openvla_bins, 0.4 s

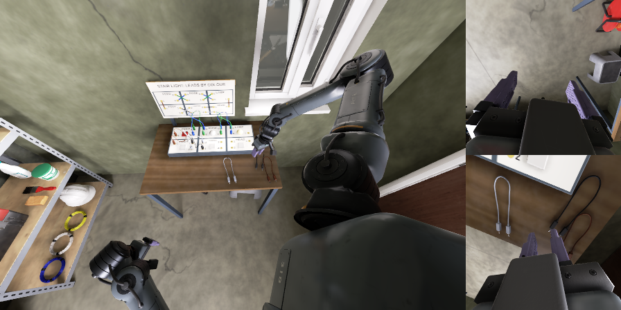R 133 -11 880, -20 54 82, 82 -36 44, 28. L -332 396 599, 0 54 84, 36 -78 50, 94. Base. Head -69 57. Camera 1668, 0 -54 -84

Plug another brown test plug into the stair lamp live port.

165 166 118 63 184 128 75 128 128 128 128 128 128 255 128 128 128 128 128
